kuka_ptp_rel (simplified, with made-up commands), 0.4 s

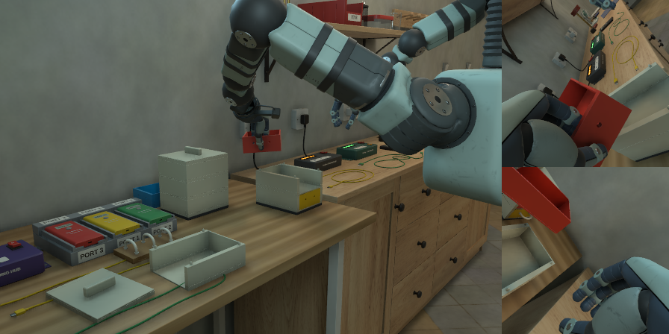R joints 152 19 37 119 25 4 -19, 508 -66 228, 15 5 -99, 91 39 15, 19, tips 13 23 104, 18 55 105, 3 55 105, -10 55 102. L joints 143 46 23 106 2 -21 -71, 539 187 192, 15 -20 -97, -60 76 -25, 3, tips 13 -31 104, 17 -47 106, 3 -45 105, -10 -42 103. Torso joints 679. Base. Camera -392 849 399, 81 -55 -23, -56 -83 0

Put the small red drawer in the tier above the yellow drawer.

R: PTP_REL {A1 -0.01, A2 0.05, A3 -0.02, A4 0.01, A5 -0.02, A6 0.01, A7 -0.04}
R: GRIP(19.5)
L: PTP_REL {A1 -1.27, A2 -13.35, A3 7.50, A4 17.08, A5 12.47, A6 38.48, A7 35.07}
L: GRIP(0.0)
